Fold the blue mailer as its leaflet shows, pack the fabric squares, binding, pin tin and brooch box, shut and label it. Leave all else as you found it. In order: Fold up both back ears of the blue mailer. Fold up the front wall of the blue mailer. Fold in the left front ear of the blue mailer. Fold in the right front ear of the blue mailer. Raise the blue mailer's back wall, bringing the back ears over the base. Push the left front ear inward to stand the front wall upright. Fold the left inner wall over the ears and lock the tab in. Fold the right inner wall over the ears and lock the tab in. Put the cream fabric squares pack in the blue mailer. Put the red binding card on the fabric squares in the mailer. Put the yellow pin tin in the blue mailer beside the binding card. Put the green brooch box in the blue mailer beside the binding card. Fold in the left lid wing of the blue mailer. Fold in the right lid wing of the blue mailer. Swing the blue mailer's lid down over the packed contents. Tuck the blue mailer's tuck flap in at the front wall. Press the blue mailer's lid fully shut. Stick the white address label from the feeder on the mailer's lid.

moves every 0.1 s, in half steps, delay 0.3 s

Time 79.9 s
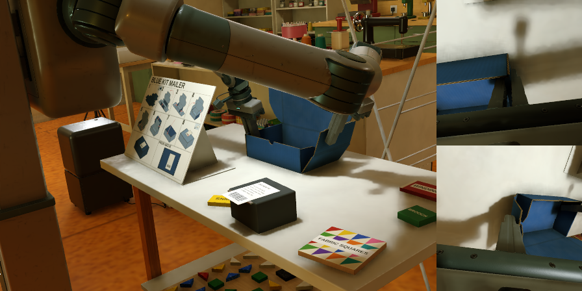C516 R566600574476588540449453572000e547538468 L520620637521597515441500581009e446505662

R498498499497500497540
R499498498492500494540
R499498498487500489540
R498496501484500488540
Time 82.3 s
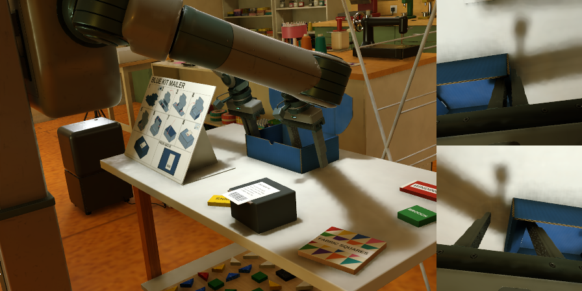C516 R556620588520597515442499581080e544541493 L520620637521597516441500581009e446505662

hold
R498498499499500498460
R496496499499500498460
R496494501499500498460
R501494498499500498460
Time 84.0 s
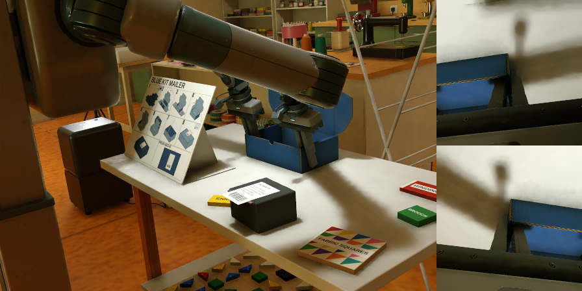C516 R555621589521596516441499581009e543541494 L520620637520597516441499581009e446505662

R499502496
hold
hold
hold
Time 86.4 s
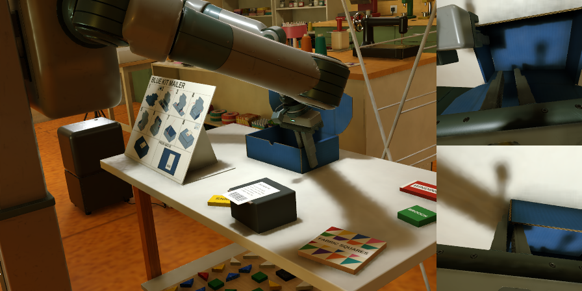C516 R555621588521596515441500581009e543542494 L556596614527595487444526578024e461501650

L526510461
hold
hold
hold
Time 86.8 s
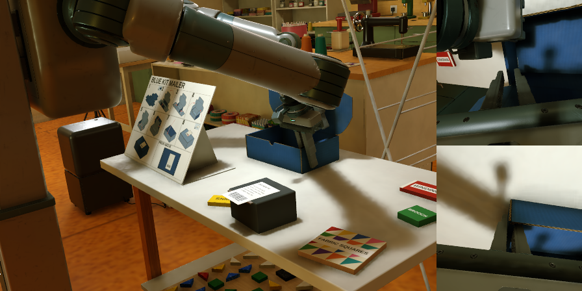C516 R555621588521596515441500581009e543542494 L567598600529593477446536576024e468509640

hold
R496500501500500500508 L498498499500500500497
R496498501 L498498499500500500496
hold
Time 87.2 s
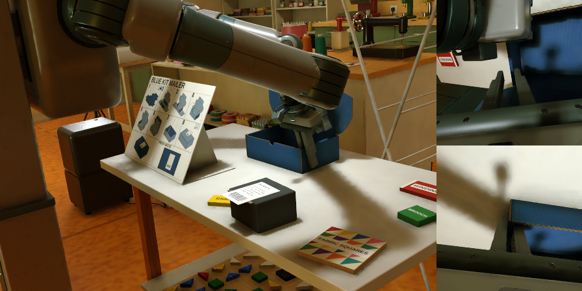C516 R555621588521597515441500581009e543542494 L568599598530592476446537575024e469511639

R496496501500500500508 L498498499500500500497
hold
L498500501500500500497
L499512498
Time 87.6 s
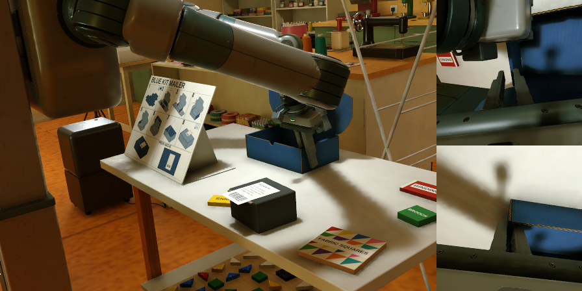C516 R555621588521597515441500581009e543542494 L568599598530592476446537575017e469511639

L499526498500498500497
L499536496
L499540496500498500497
L498538499e506528484
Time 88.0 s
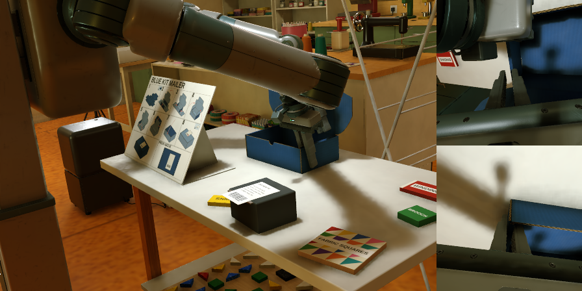C516 R555621589521597515442500581009e543542494 L568600598530592476446537575011e469511639

L498536501499500498497e504526486
R498496499500500500508 L496538501
L498542499
R496496501
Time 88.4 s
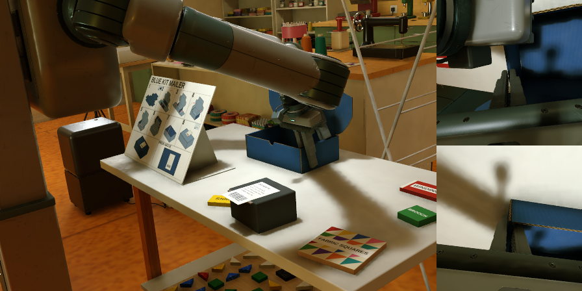C516 R555621588521597515442500581010e543542494 L568605598530592476445538575000e470515637

L498540499
hold
hold
hold
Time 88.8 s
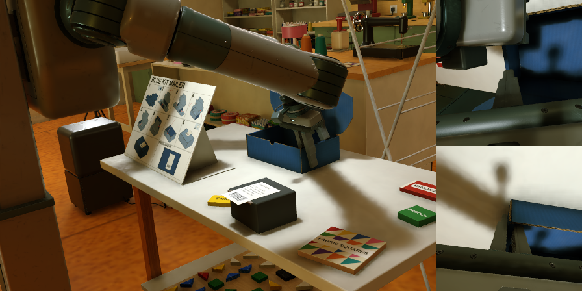C516 R555621588521597515442500581010e543542494 L568605598531591474446540574000e470516637

R502502499500500500500
hold
hold
L498540499505500503500
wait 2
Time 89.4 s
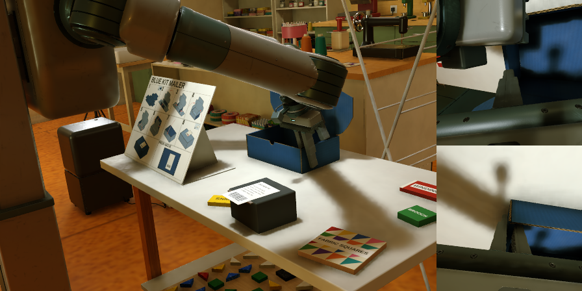C516 R555621588521597515442500581009e543542494 L568605598531591474446540574000e470516637

hold
hold
R502502499500500500531
hold
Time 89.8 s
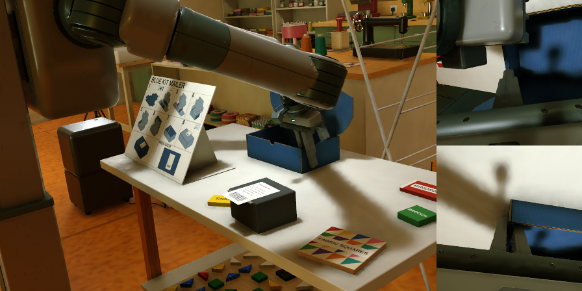C516 R555621588521597515442500581009e543542494 L568605598531591474446540574000e470516636

hold
hold
L494536502
L495520504
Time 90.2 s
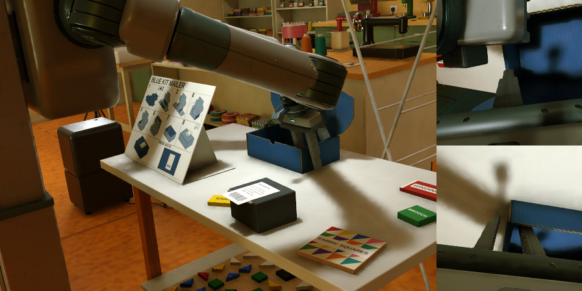C516 R555621588521597515442500581040e543542494 L568605598531591474446540574000e470516636

R501496502 L490502507
R498486501 L481484520504502501500
R494468502 L468468540
R492440500 L446458567e455466563
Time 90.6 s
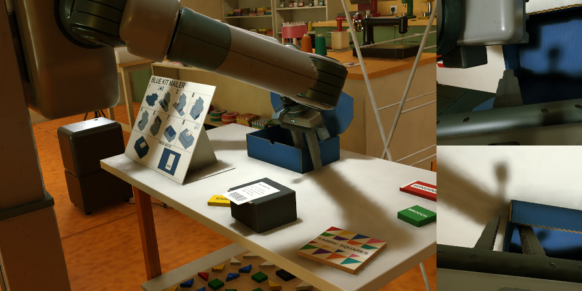C516 R555621588521597515442500581040e543542494 L568605598531592474446539575000e470516637

R491414498499498498500 L429454589502502499500e438466576
R494400493 L419458602502506499500e423470582
R496398485 L417456603505512496500e417472582
R497416461498498501500 L424436592510526491500e412464579
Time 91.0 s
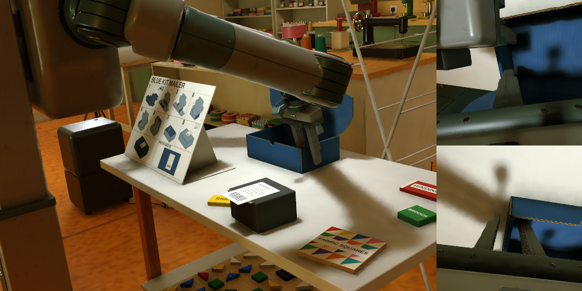C516 R555616589521597516442499582040e544540494 L564601605530592475447538576000e466513643

R495438433496498501500e522468444 L428416576517540485500e414452572
R491470394496496501500e519480412 L434392562523552479500e415442566
R489490372494496502500 L436380551526558476500e413438560
R486506356494496502500e505492422 L437374549528562473500e413440552
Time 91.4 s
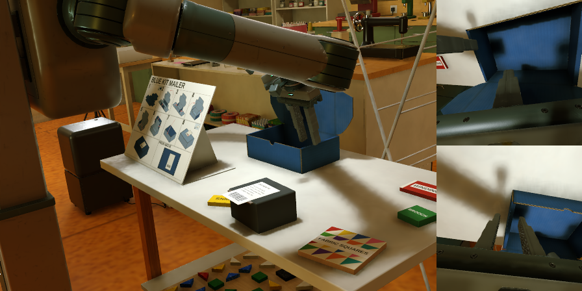C516 R555601586521596515441500581040e547533491 L551594621532592476454537581000e453506656

R487514350494494502500e501498371 L439374548526564474500e412446548
R487514350494494502500 L438376553526564474500
R488514347496494501500 L439378555526564474500
R486514348494494502500 L436390560528564473500
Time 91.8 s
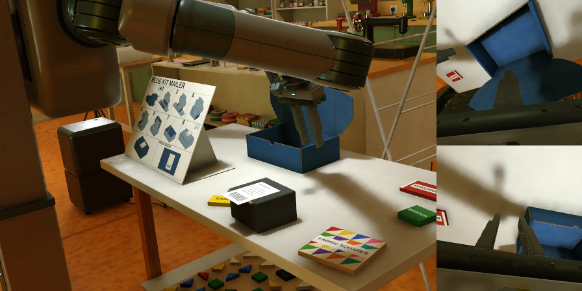C516 R553599566521597513440503580040e550530476 L542575630537590478487528595000e439496667

R488514347494494500500 L437414566528564473500
R488514347494494500500 L447462575528564473500e424512526
R489514349494496500500 L461508584528564473500e437530520
R487514350494496502500 L479552593528564473500
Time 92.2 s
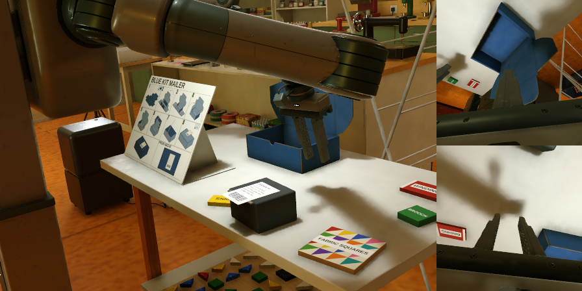C516 R551602542520597511437504577040e549529453 L532557639542588477524513596000e423489674

R487514350492496502500 L493576600528564473500
R487514350494494502500e446456376 L501586608526560474500
R487514350494494502500 L506586610524556475500
R489512349494494500500 L506576602521546479500
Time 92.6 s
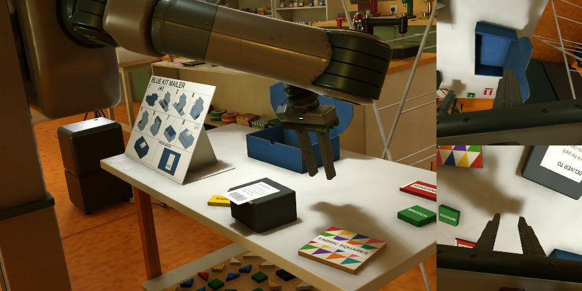C516 R549604519520598509435506575040e543526431 L527558653546585474556494583000e411492678

R487512350494494500500 L506562586516534483500
R486512354494494502500 L504540559512520490500
R489512364494496502500 L502522535507510494500
R489508389 L501510516
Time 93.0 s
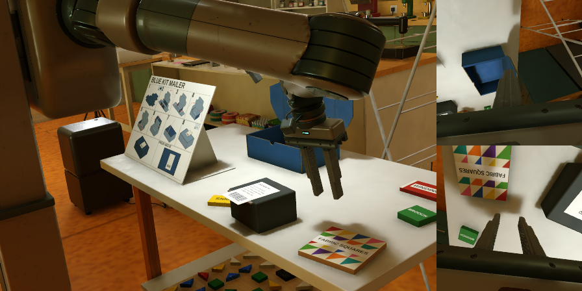C516 R548606495519598507432508573040e533519411 L528571669549582470576478561000e410504678

R492506419496498499500
R495502454
hold
hold
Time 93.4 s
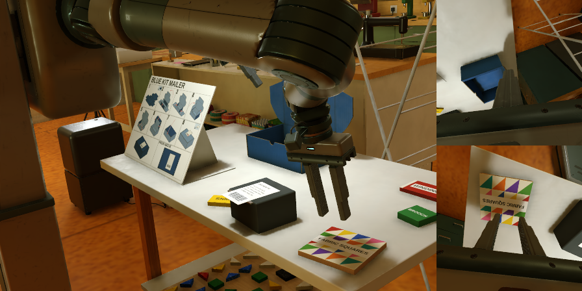C516 R546608475518598505430510571040e521511395 L529575675549581469579473555000e412509677

hold
hold
hold
hold
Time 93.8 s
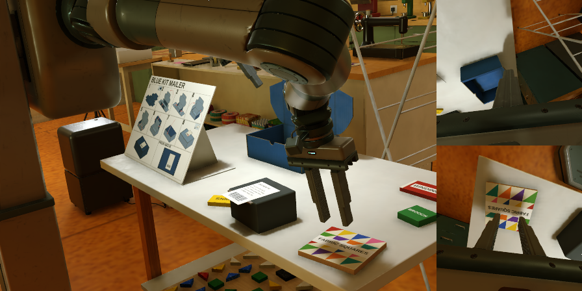C516 R546609471519598504430511571040e518508392 L529575676550581470579473555000e413509677

hold
hold
R498500499
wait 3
R499508498500500500540
R501518498500498500540
R503532497501498502540
R503540497501498502540
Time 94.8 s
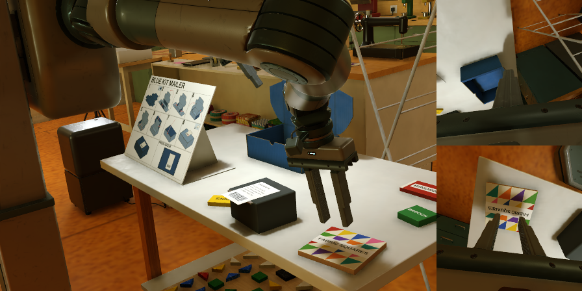C516 R545609471519598504430511571040e518508392 L529575676550581470579473555000e413509677

R503544497500500500540
R501544498500500500513
R501540496
R501534496
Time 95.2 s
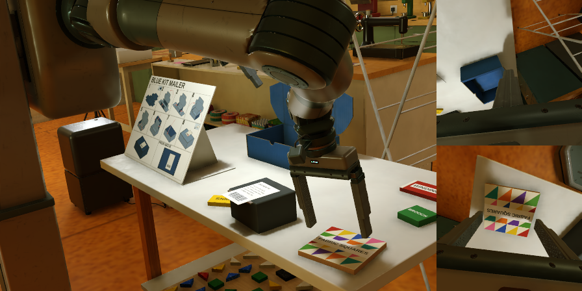C516 R546614470518598504429510570125e518510393 L529575676550581470579473555000e413509677

R503524495
R505516495502500499500
R505508495502500501500
R503506495505500505500
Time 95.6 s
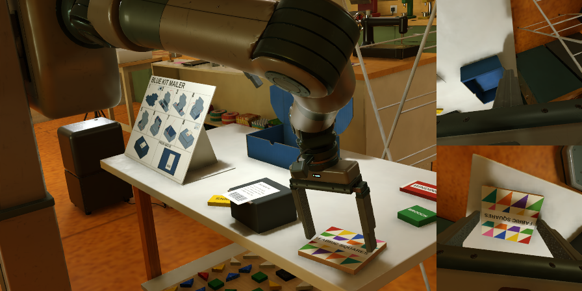C516 R547620470518598504430510570127e520512394 L529575676550581470579473555000e413509677

R501506498508500508500
R499508498511500509500
R499508498511500509500
R499504498508500508500
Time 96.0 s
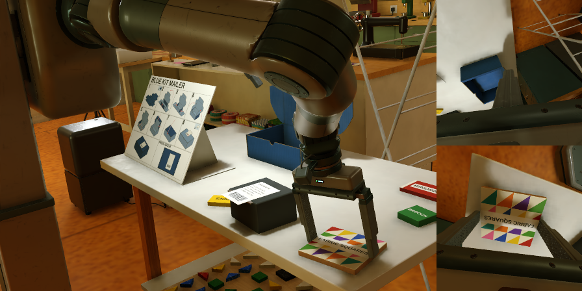C516 R547622469516599506429508570128e519513394 L529575676550581470579473555000e413509677

hold
hold
hold
hold
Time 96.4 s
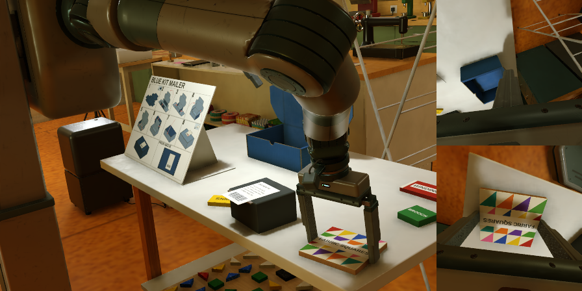C516 R548624469511599511429500571128e518512393 L529575676550581470579473555000e413509677

R498498501500500500494
hold
hold
hold
R498496501
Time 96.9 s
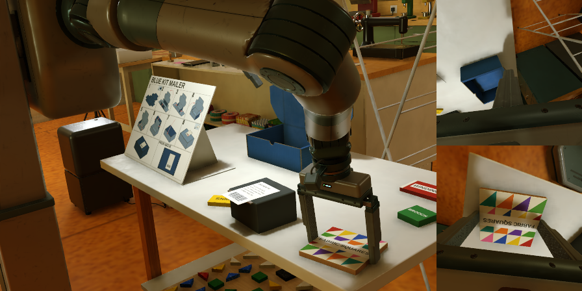C516 R548624469511599511429500571127e518511393 L529575676550581470579473555000e413509677

R497476503500500500496
R497452511
R499426532
R497414557500502500500
R495412587
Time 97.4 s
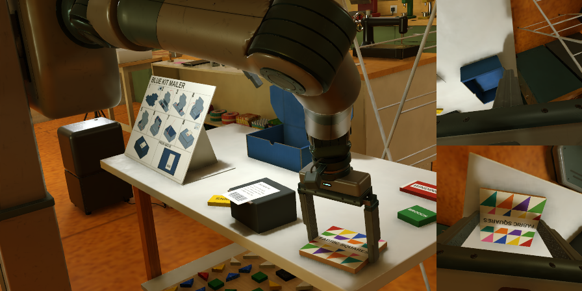C516 R548622469511599511429499571125e518511393 L529575676550581470579473555000e413509677

R494416610500504500500e556518557
R494422626500504500500e570528580
R494428633500506500500e579528596
R491438638e582534612 L498498499
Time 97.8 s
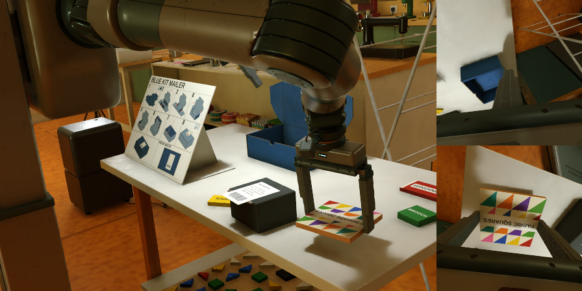C516 R548610478511599511430499571125e519510394 L529575676550581470579473555000e413509677

R488448643500504500500e583534624
R487458645500504500500e580534635
R486468647500506500500e574534645
R484476650e566534652
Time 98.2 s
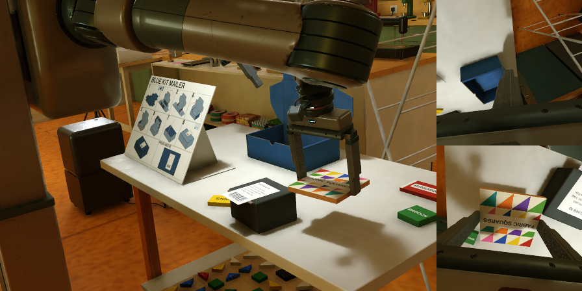C516 R547599499511599511432500573125e531514407 L529575676550581470579473555000e413509677

R482484651501504498500e557532656
R480488651501504498500e547530659
R480494651501504498500e537528660
R480498651502506499500e527526661
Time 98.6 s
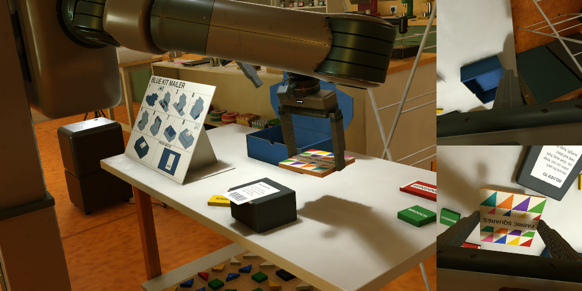C516 R545594523511599510434500575125e543520428 L529575676550581470579473555000e412509677

R480500651e517524662
R480502651502506499500e507522658
R482504651e499518656
R484504650502504499500e490514655
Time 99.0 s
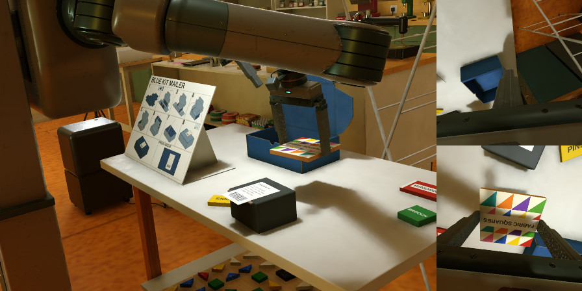C516 R543594547512599510436500577125e550524453 L529575676550581470579473555000e412509677

R488506649502504499500e481512653
R492506650502506499500e474508651
R499508650
R505510648502506499500
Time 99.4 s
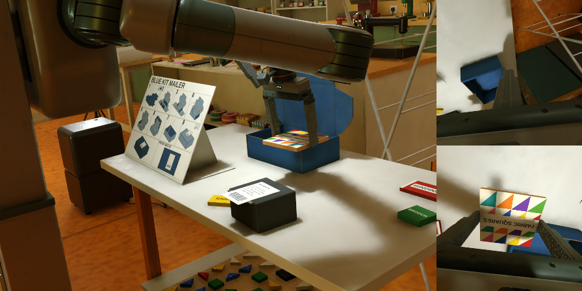C516 R541595571512599509438500578125e551527478 L529575676550581470579473555000e412509677

R512512646
R519512642501504498500
R525512632503504497500
R522510608503504497500
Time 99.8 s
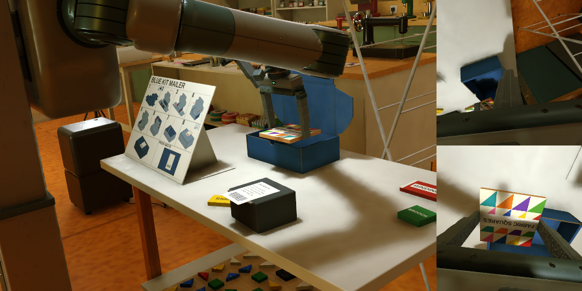C516 R541597595512599509440500580125e547528502 L529575676550581470579473555000e412509677

R520508578
R513504544
hold
hold
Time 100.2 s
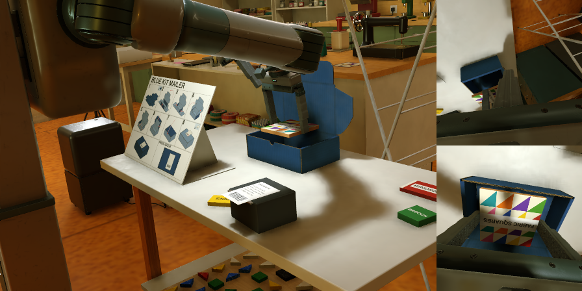C516 R544599615512599508442500582125e538528522 L529575676550581470579473555000e412509677

hold
hold
hold
hold
